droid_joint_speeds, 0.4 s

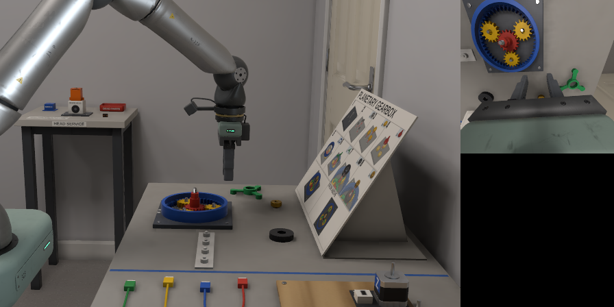R joints -32 33 2 92 -1 55 32, 499 308 83, -1 0 -100, -4 100 0, 39. Torso joints 414. Base. Camera 480 -973 422, 2 97 -22, 100 -1 2

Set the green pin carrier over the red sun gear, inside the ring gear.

[-0.16, 0.48, 0.01, -0.85, -0.01, 0.36, 0.16, 0.56, 0.000, 0.000, 0.000, 0.000]
